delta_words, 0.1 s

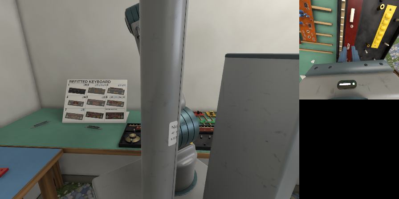R 92 375 768, 1 100 0, 18 0 -98, 15. Base. Camera 445, 0 30 95, 100 -1 0

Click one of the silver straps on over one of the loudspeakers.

R right 0 B496500565
